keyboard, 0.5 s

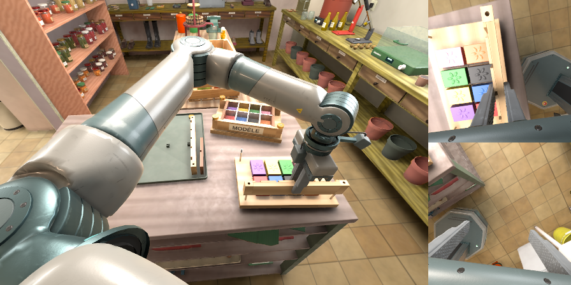R 524 395 17, 0 100 0, 83 0 -56, 128. L 236 481 304, 0 100 0, 1 0 -100, 19. Base. Head 34 45. Camera 1426, 0 71 71, 100 0 0

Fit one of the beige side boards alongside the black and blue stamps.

L> f34 x19
